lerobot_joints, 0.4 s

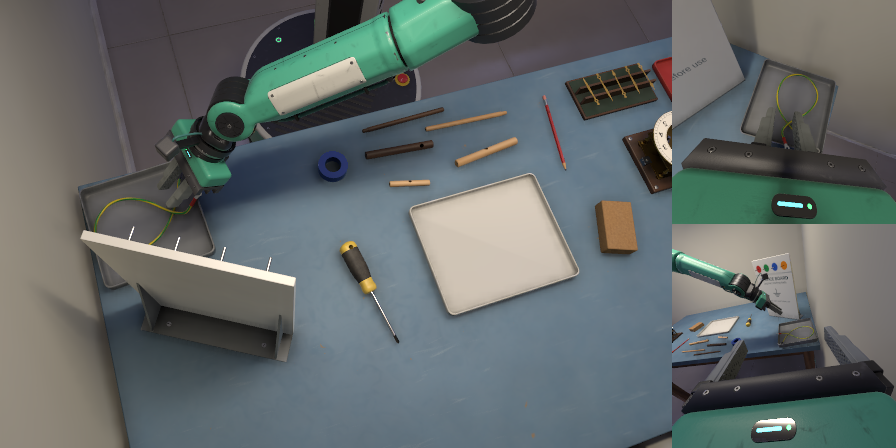R joints -15 23 43 125 -82 74 -47, 438 -403 304, 74 65 -18, 66 -75 -4, 110. L joints 89 8 -120 72 -110 26 43, 736 -84 147, 47 -43 -77, -67 -74 1, 25. Torso joints 742. Camera 1024 225 1039, -34 -4 -94, -31 95 7
{"right_j1.pos": -14.8, "right_j2.pos": 23.0, "right_j3.pos": 42.7, "right_j4.pos": 125.3, "right_j5.pos": -82.3, "right_j6.pos": 73.8, "right_j7.pos": -46.7, "right_grip.pos": 100, "left_j1.pos": 89.4, "left_j2.pos": 7.6, "left_j3.pos": -120.4, "left_j4.pos": 72.4, "left_j5.pos": -110.0, "left_j6.pos": 25.9, "left_j7.pos": 43.0, "left_grip.pos": 22, "t1.pos": 741.5}

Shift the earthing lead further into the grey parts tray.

{"right_j1.pos": -14.8, "right_j2.pos": 23.0, "right_j3.pos": 42.7, "right_j4.pos": 125.3, "right_j5.pos": -82.3, "right_j6.pos": 73.8, "right_j7.pos": -46.7, "right_grip.pos": 100, "left_j1.pos": 80.0, "left_j2.pos": 3.4, "left_j3.pos": -114.0, "left_j4.pos": 59.6, "left_j5.pos": -84.3, "left_j6.pos": 23.1, "left_j7.pos": -2.1, "left_grip.pos": 22, "t1.pos": 741.5}
